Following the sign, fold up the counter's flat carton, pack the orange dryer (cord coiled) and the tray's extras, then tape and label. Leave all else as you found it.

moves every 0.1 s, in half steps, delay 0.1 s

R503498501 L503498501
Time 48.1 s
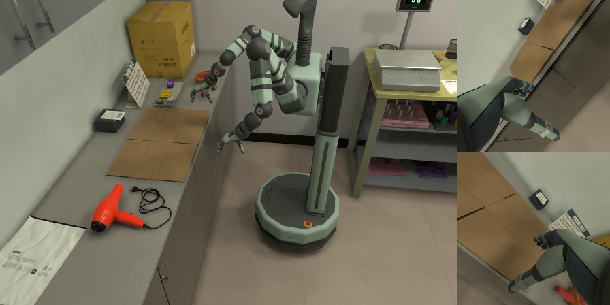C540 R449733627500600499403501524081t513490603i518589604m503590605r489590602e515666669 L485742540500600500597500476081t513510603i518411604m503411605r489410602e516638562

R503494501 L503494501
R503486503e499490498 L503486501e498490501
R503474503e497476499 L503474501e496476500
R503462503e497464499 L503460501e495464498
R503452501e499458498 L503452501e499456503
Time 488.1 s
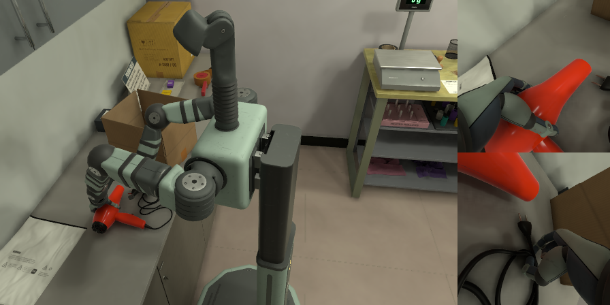C540 R391775511511599509445499584002t515528589i516547590m505538553r492536547e424668501 L358762482533591524593473475070t514506604i517425606m503423606r489423602e398657433

Lt496443493
hold
hold
R504500494
R504494494
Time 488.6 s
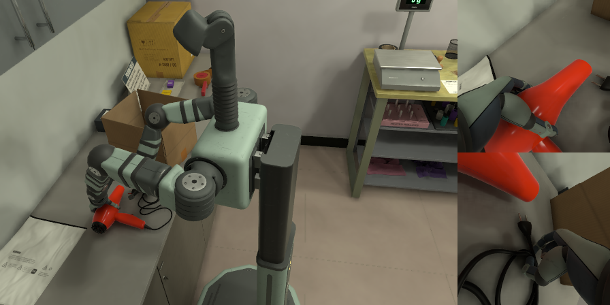C540 R391775511511599509445499584002t515528589i516547590m505538553r492536547e424668501 L358762482533591524593473475070t513506604i517425606m503423606r489422602e398657433

R511490495495508498500i501489495
R520490496490518498500
R528494495488528497500t500508496i500492496
R531498491485532495500t500506498i499494498
R536500492485534495500
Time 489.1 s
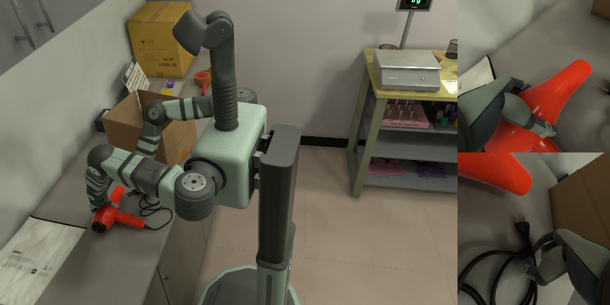C540 R396773510514599500458506590002t515528590i516546591m505538553r492536547e424666504 L358762482533591524593473475070t513506604i517425606m503423606r489422602e398657433

R536500492485532495500 Lt496444494
R536502492483532496500
R533502491482534494500i501494497
R532502489484534494500
R529502486485532495500
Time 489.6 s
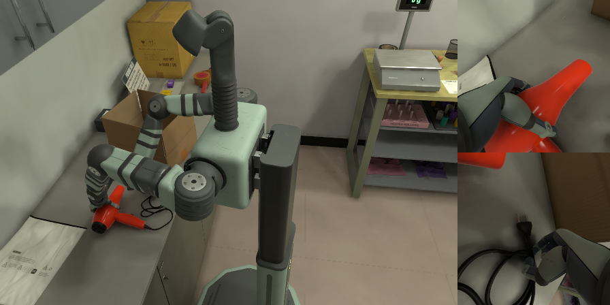C540 R404774507515597481487521597002t515527591i516546592m505538553r492536547e425665512 L358762482533591524593473475070t512507604i517425606m503423606r489422602e398657433

R525502477488524497500t500508496
R521502467490516498500t500509496i501493497
R514504455495508498500t501510495i502492496
R504504446t501511494i502491495 Lt497445494m502526495r501512500
R495504441498498501500t501513493i502490494
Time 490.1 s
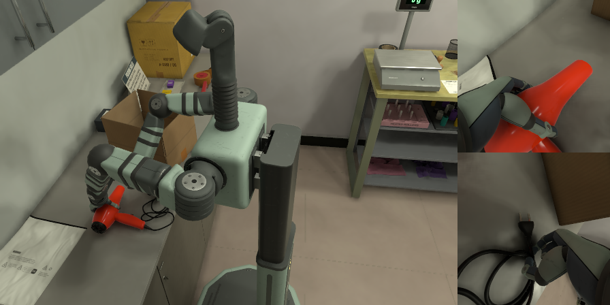C540 R409773500514595472504528596002t515527591i517545591m505538553r492536547e425666515 L358762482533591524593473475070t512507604i517425606m503423606r489422602e398657433

R488506446498494501500t501514493i500489494
R483504459500480500500i502489493
R479504472499468498500
R475504478497462499500
R473504483498462501500 Lt500445495
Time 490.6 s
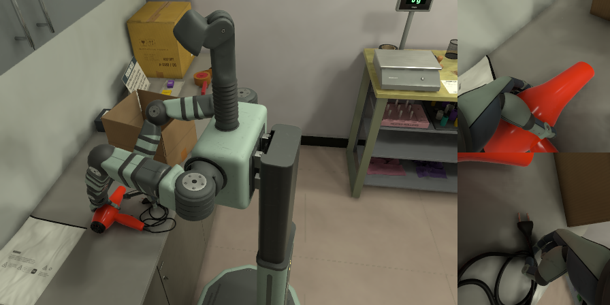C540 R405773490518595474489528595001t515528591i516545591m505538553r492536547e424667505 L358763482533591524593473475070t510506604i518426606m504423606r489422602e398657433

R477504486498466501500
R480504489500474500500 Lt502446495
R487504490500484500500
hold
hold
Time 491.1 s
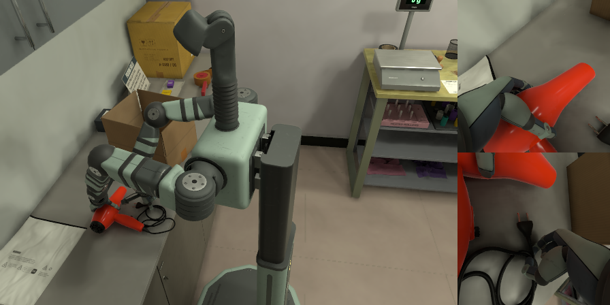C540 R400774488523595479470528591001t515528591i516545591m505538553r492536547e424666500 L358763482534591524593473474070t510507604i518426606m504423606r490422602e398657433

R500504496 Lt504445495m500526495
R500502496 L500498500
R500492496 L500490500
R500482496498498501500 L500478500
R501468497 L500464500t505446495
R503460497t501512494i501490495 L503456501
R504462498t501508496i501493497 L503458501t506446495
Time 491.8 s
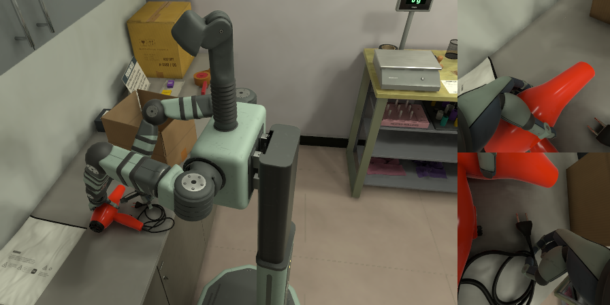C540 R400769488523595478469529590001t515528591i516546591m505538553r492536547e423661502 L358758482533591524593474474070t511507604i518426606m504423606r490422602e399651432

R504470500t500507497i500494498e500484511 L502464499
R503482501 L501478497
Rt500508496i500494497
hold
Ri501494497
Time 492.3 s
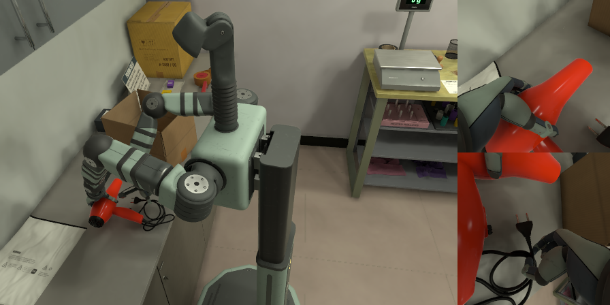C540 R400764488523595478469529590002t514527592i516545592m505538553r492536547e424658503 L358753482532591525593474475070t513507604i518426606m504423606r489422603e399648431

L503496501
hold
R504500498
R506500498
hold
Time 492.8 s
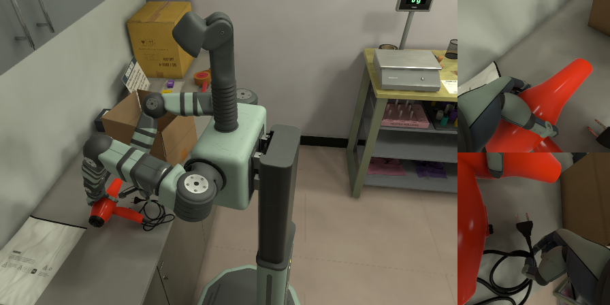C540 R400764488523595478469529590002t514527592i516545592m505538553r492536547e424658503 L358753482532591525593474475070t513507604i518426606m504423606r489422603e399648432

hold
hold
R503470501 L502468499
R503440501 L502438499
R502410499 L502406499
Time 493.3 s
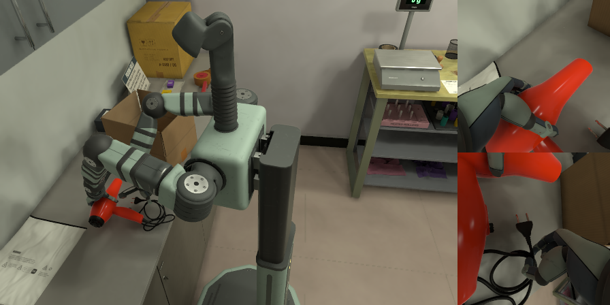C540 R400763488523595478469529590002t514527592i516545592m505538553r492536547e424657504 L358751482532591525593474475070t514507604i518426606m504423606r489422603e399646431

R504396498 L504394498
R502388504 L500386504
R498390512500502500500 L497388512
R493390520e530418514 L491390521
R490392528500504500500e535418511 L486392530
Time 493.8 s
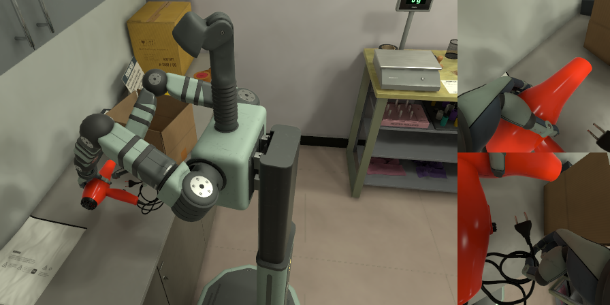C540 R400737488523595478469528591002t514527592i516545592m505538553r492536547e428637508 L357725483532591525593474475070t514506604i518425606m504424606r489423603e405627428

R487394531 L485392537497502499500t501445494m501525495r501511500
R486396534499502498500e540434507 L483394537
R484394535499502498500e544434497 L484394539
R486394534500504500500 L486394539
R488394533500504500500e542446487 L485394537500502500500
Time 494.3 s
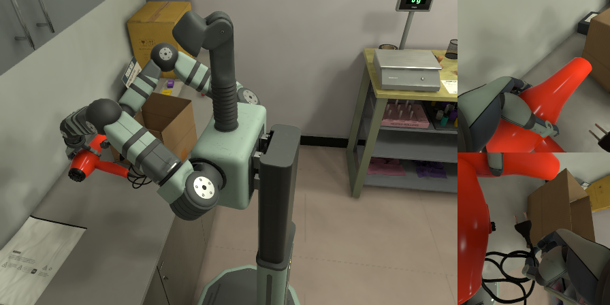C540 R396709497523595477471529591002t514527592i516545592m505538553r492536547e439616511 L353698492533591524593474474070t514506604i518425606m504423606r489423603e411618429

R488396533e540450477 L485394537
R488410529500502500500 L487410531
R490430522 L490430524
R496462510 L497460512t500445494
L499484503
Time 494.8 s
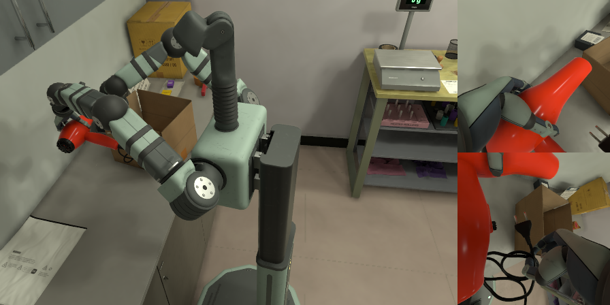C540 R392685505522595477473529592002t514527592i516545591m505538553r492536547e448605507 L349674501533591524593474473070t514506604i518425606m504423606r489423603e413619433

R504498498
hold
R504498498
hold
L507496495
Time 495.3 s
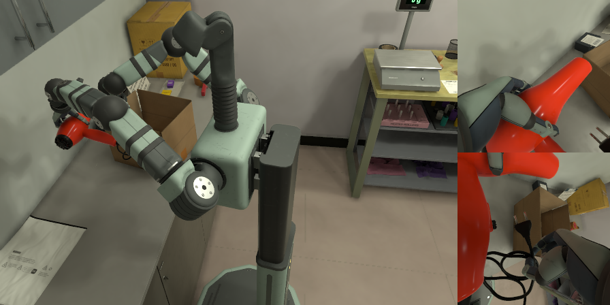C540 R391683506522595477473529592002t514527592i516545591m505538553r492536547e449604506 L348672502533591524593474473070t514506604i518425606m504423606r489423603e413619434

hold
hold
hold
Lt499445494
B501497499
B504489496
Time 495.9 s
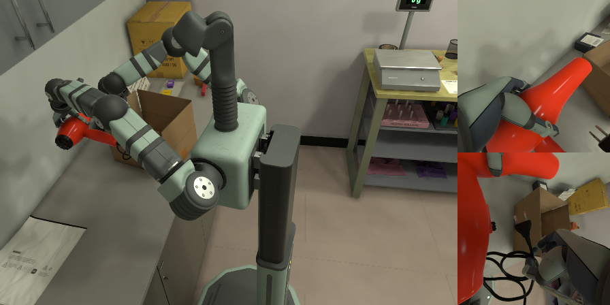C540 R391684506522595477473529592002t514527592i516545591m505538553r492536547e449604506 L349672501533591524593474473070t514506604i518425606m504423606r489422603e414619434

B508477491
B512465486
B515456483
B518448480
L506496504 B519441477
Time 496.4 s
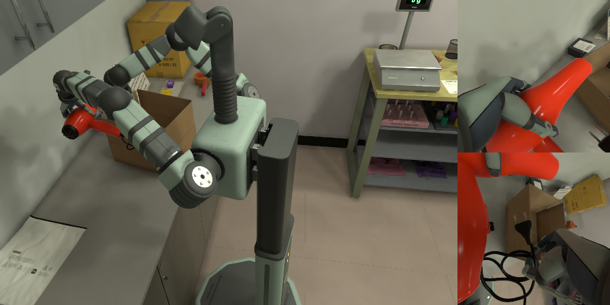C540 R394684527521595476477529593002t514527592i516545591m505538553r492536547e452604529 L351673524534591522591474469070t513506604i518425606m504423606r489422603e413619458

B520438476
B520439476
B520441477
B518446479
B516453482
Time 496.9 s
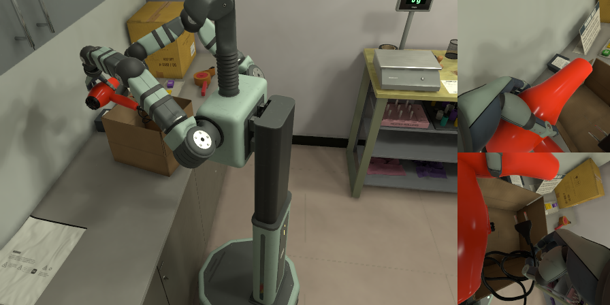C540 R402684565519595474484529594002t514527592i516545591m505538553r492536547e459604558 L359672566535591519589474462070t513506604i518425606m504423606r489422603e415618490

B513462485
B509472489
B505484494
hold
hold
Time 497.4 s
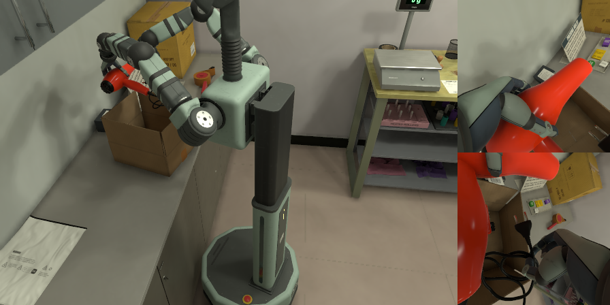C540 R408684589518595473489529595002t514527592i516545591m505538553r492536547e465604579 L366673592536592517587474458070t513506604i518425606m504423606r489422603e418618513

hold
L501498497499500498500
hold
hold
hold
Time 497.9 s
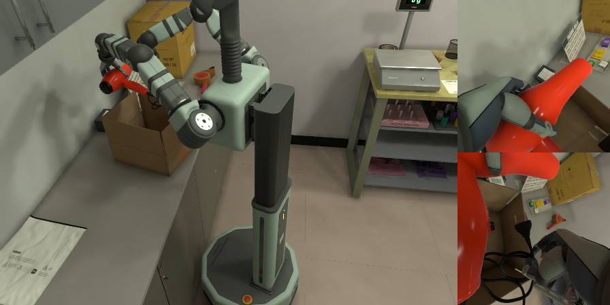C540 R408683588518595474489529595002t514527592i516545591m505538553r492536547e465604579 L365672590537591518587473458070t513506604i518425606m504423606r489422603e417619513

hold
L503496492
hold
L503496497
hold
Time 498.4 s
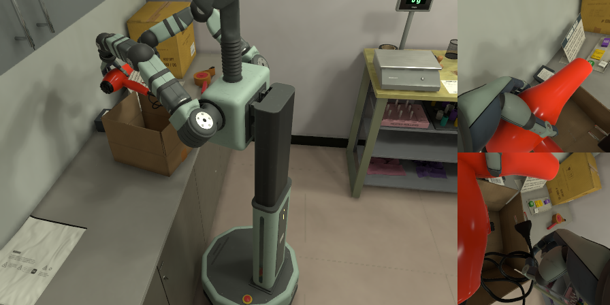C540 R408683588518595473489529595002t514527592i516545591m505538553r492536547e465604579 L365672591537591518586473458070t513506604i518425606m504423606r489422603e417619514

R503508501 L504502498501500502500
R504526498 L507514495502498506500
R501550497 L508528494502496510500
R501572497 L510542494504494516500
R499584498 L510550494505494517500
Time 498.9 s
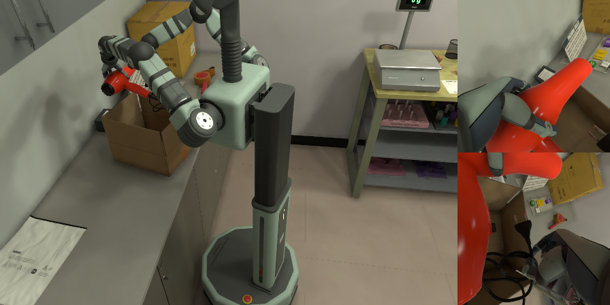C540 R408689588518595473489529595002t514527592i516545591m505538553r492536547e463606581 L366676591533592519588477458070t513506604i518425606m504423606r489422603e419617513

R499588498 L512554493508494518500
R501588497 L512556493507494517500
R504588498 L511562491505494513500
R504588498501500502500 L510568492504496509500
R506588498 L508578494e475538513
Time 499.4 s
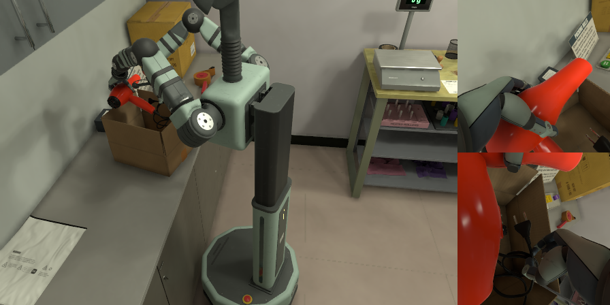C540 R407712588518595473489529595002t514527592i516545591m505538553r492536547e455617586 L367691590518595526592493462070t513506604i518425606m504423606r489422603e422615514

R505586496 L507584497e469548513
R503586497 L505586496e470554517
R504588498 L505584496e467558514
R504588498 L506584498e468562511
R504586498 L506584498
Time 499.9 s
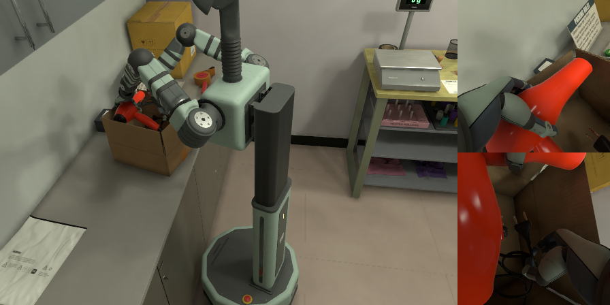C540 R408735588518595473489529595002t514527592i516545591m505538553r492536547e447632587 L368714590516595527593495462070t513506604i518425606m504423606r489422603e415626517

R504586498 L506584498
R503586501 L503584497
R502588499 L504586498e476578506
R504582498 L504582498499500498500
R508572494i501494497 L503576497498500494500
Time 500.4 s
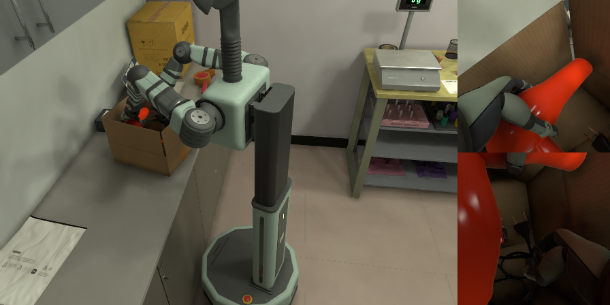C540 R408758588518595473489529595001t514527592i516545591m505538553r492536547e441650586 L369737590516595527592495462070t513506604i518425606m504423606r489422603e410643520

R512554493t502510495i502492496 L505566496497502493500
R515530494 L507554495495504487500
R518514490t501508496i500494497 L507546497492506482500
R518506492 L508540494492506482500
R520504491 L508536494494506485500
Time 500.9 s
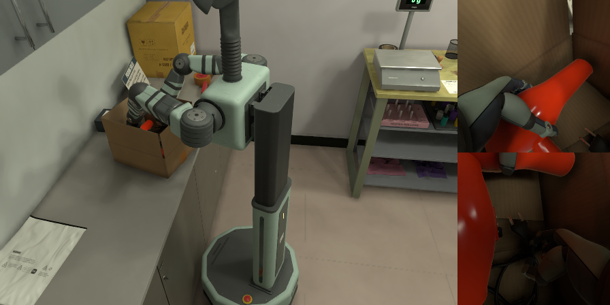C540 R411771587517595473489529595001t515528592i520544592m505538553r492536547e440660585 L369754589527594522590484460070t513506604i518425606m504423606r489422603e408659521

R518502492 L508528494497504488500
R515500494t502508496i501494497 L509518496500502494500
R509500496t502510495i501493496
Rt503511494i502491495
Rt503512494
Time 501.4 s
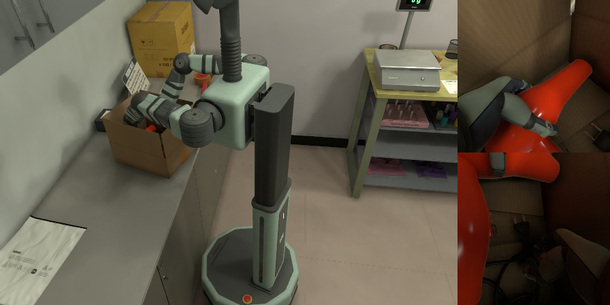C540 R414772585517595473489529595001t513528592i516545591m505538553r492536547e440660585 L371760588539591517586471458070t514506604i518425606m504423606r489423603e408667521

Rt503513493i502489494 Lr502511500
Rt503512494i502491495 L504502498t499466501i499517499m500515498r501506500
Rt501501499i499503500m500500502r500499503 Lt500494501i500503500m500503500r500501500
Rt500486503i497519504m500498505r500499504 L502502499t500501500i500499500m500499500r500499500
Rt500480503i497527504m500497507r500497506 Lt499500500r500499500
Rt499481503i497529503m500499507r500498506 L502498499t499500500i500500501m501499500r500499500
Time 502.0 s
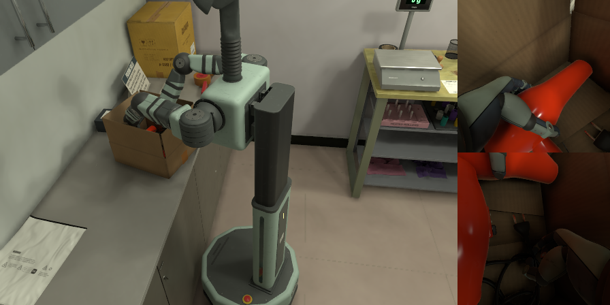C540 R414772585517595473489529595004t514526592i515547591m505537555r492535549e440660585 L371761588538591517586472458073t515509603i518424606m503422606r489422603e408668521

Rt499488500i497528501m500501505r500499504 L502498499502500504500t499499500i500500501r500499500
Ri498526500 Lt498502498i500497500m500497500r500496500
Ri499524500r500501501 L501500502t497507496i500490498m500491500r500493500
Ri499522501 Lt497510494i500485495m500487498r500487498
Ri499521501 Lt499507496i500489496m500486496r500490498
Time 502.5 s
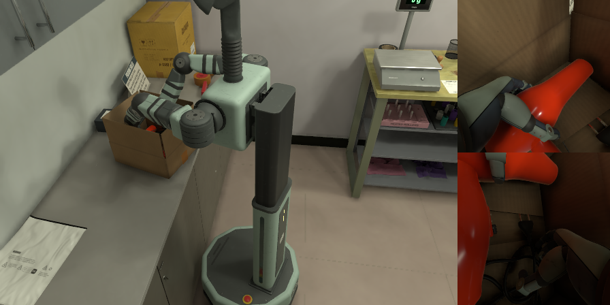C540 R414771584517595474489528595034t512506594i513569591m505537562r492533555e440659585 L371760588537591518587474458081t513512602i518418606m504418606r489417603e408668521

Ri499520502 Lt501503499i500496498m500488496
Ri499519502 Lt502500501m499490496
Ri499518503 Lt502498502
Lt500497502i500497498
Ri500516503 Lt500497501i500496497m500494497
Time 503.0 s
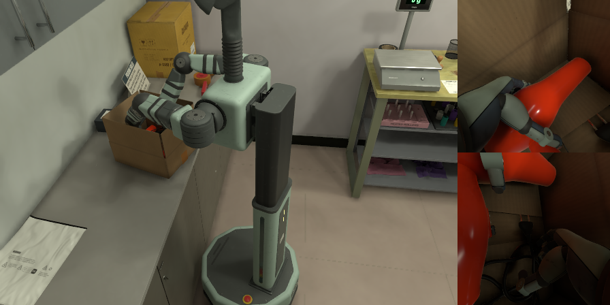C540 R414770585516595475489527596037t512506594i512575592m505537562r492534556e440659585 L372761588537591518587473457081t514518599i518411604m503407604r489407601e408668521

R507512501i500515502 L493492503t500497501i500496496
R507506501 L493480503t499498501i500496496
R507496501i500514502 L493464503i500498497
R507486501i500512501 L494450502i500499500
R510468498i500508501 L499434498
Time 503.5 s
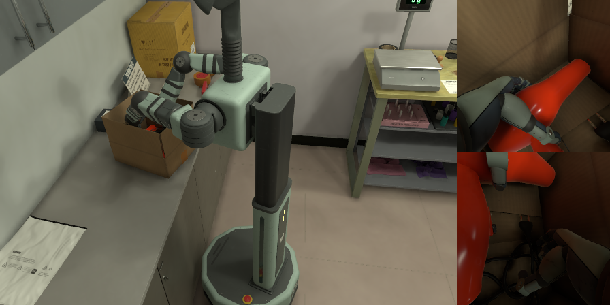C540 R414769585517595475489527595040t512506594i513579596m505537562r492534556e440658585 L372758588537591518587473458081t513514601i518407601m503405603r489407601e408665521

R510440494i500499500 L508408494i500501502m500498499
R510414492i500489500 L513388490m500501500
R508398492i500487499 L514382492m500503501
R505390496i500490499 L508384494m500505502
R501388497i500495499e531422511 L504386498
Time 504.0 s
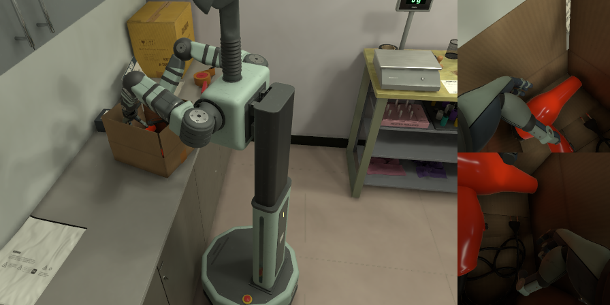C540 R415752584517595473489529595039t513506594i512578596m505537562r492534556e443643588 L373735588536591519587474458081t512514601i518407603m503403602r489407601e407642517

R500388500 L502386499
R503388501 L501388497
R502386499 L504386498
R502386499 L506386498
R502392499 L503392497
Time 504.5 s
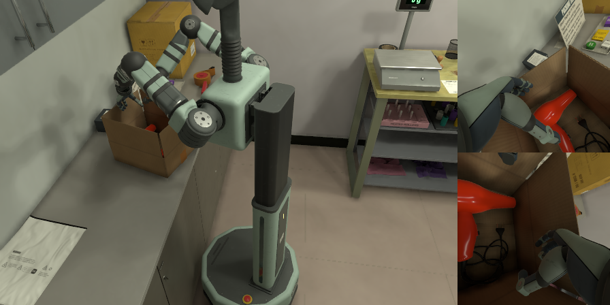C540 R415723584517595473489529595036t512506594i513573595m505537562r492534556e453622589 L374706588536591519587474458081t512514601i518408603m503407603r489407601e412623512

R502410499 L501408497
R502436499 L502434499
R500466500 L502466499498502501500
hold
R500500500
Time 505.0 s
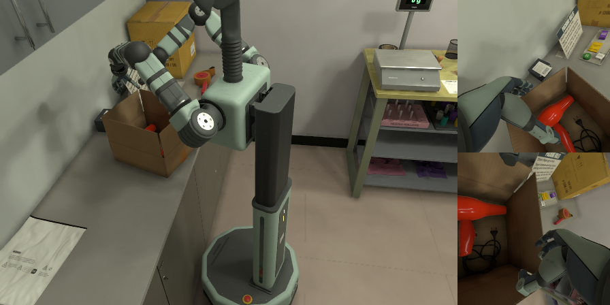C540 R415703584517595473489529595036t512506594i512573595m505537562r492534556e462610587 L374685587536591518587474458081t512514601i518408603m503407603r489407601e417615508

hold
R503500497
hold
R503498497
hold
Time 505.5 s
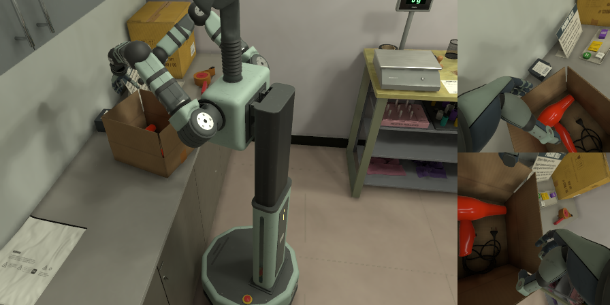C540 R415703584518595473489529595036t512506594i512573595m505537562r492534556e462610587 L374686587536591518587474457081t512514601i518408603m503407603r489407601e417615508

R501500497
hold
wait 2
Lt500499500i500501500
L502498499t500499501i500501501m500501501
Lt500498501i500502501m500502501r500501500
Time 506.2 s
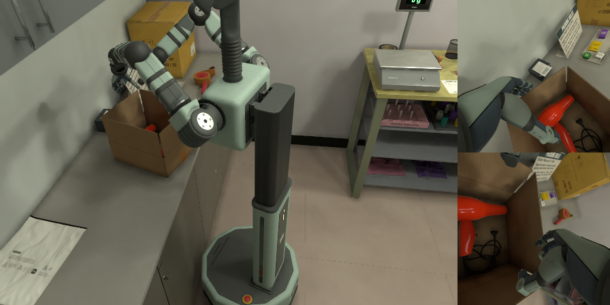C540 R415703584518595473489529595036t512506594i512573595m505537562r492534556e462610586 L374686587536591518587474457081t512514602i518408603m503407603r489407601e417615508

Lt500497501i500502501m500503501r500502501
Lm500503501r500503501
hold
Lt500500501
hold
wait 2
